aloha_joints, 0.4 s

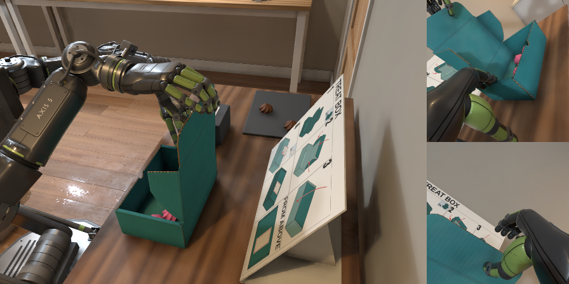R joints 98 24 -63 81 23 -82 55, 680 -152 304, 63 -15 -76, 74 -16 65, 60, tips 15 10 124, 21 84 126, 4 84 125, -12 85 122, -27 84 111. L joints 82 40 -74 87 105 -45 -30, 575 60 68, 22 -32 -92, -35 86 -38, 96, tips 15 12 123, 22 -107 123, 4 -108 125, -12 -107 122, -28 -104 102. Torso joints 225. Base. Camera 770 -661 636, -10 78 -62, 99 9 -5
[1.437, 0.702, -1.284, 1.524, 1.837, -0.781, -0.526, 1.00, 0.015, 0.012, 0.123, 0.022, -0.107, 0.123, 0.004, -0.108, 0.125, -0.012, -0.107, 0.122, -0.028, -0.104, 0.102, 1.705, 0.411, -1.095, 1.419, 0.396, -1.432, 0.964, 0.62, 0.015, 0.010, 0.124, 0.021, 0.084, 0.126, 0.004, 0.084, 0.125, -0.012, 0.085, 0.122, -0.027, 0.084, 0.111, 0.225, 0.000, 0.000, 0.000]

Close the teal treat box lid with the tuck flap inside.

[1.444, 0.688, -1.311, 1.507, 1.822, -0.815, -0.514, 0.93, 0.015, 0.012, 0.124, 0.022, -0.111, 0.122, 0.006, -0.080, 0.127, -0.012, -0.107, 0.122, -0.028, -0.104, 0.102, 1.576, 0.476, -1.136, 1.579, 0.223, -1.390, 1.091, 0.63, 0.015, 0.009, 0.124, 0.021, 0.084, 0.126, 0.004, 0.084, 0.125, -0.012, 0.085, 0.122, -0.027, 0.087, 0.109, 0.225, 0.000, 0.000, 0.000]
